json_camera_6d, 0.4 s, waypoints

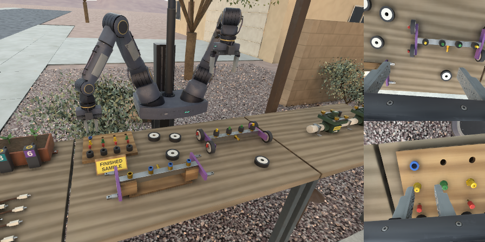R -449 43 1031, -6 88 47, 93 -12 34, 32. L 192 -239 966, -6 88 47, 93 -11 34, 110. Base. Camera 641, 6 -88 -47
{"right": {"position": [-0.449, 0.043, 1.031], "rotation": [-0.361, -0.454, 0.815, 0.931, -0.121, 0.345], "gripper": 0.032}, "left": {"position": [0.192, -0.239, 0.966], "rotation": [-0.349, -0.464, 0.814, 0.935, -0.113, 0.336], "gripper": 0.110}, "base": [0.000, 0.000, 0.000]}

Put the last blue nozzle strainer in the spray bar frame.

{"right": {"position": [-0.478, 0.050, 1.061], "rotation": [-0.361, -0.455, 0.814, 0.930, -0.118, 0.347], "gripper": 0.032}, "left": {"position": [0.192, -0.239, 0.966], "rotation": [-0.349, -0.462, 0.815, 0.935, -0.113, 0.337], "gripper": 0.110}, "base": [0.000, 0.000, 0.000]}
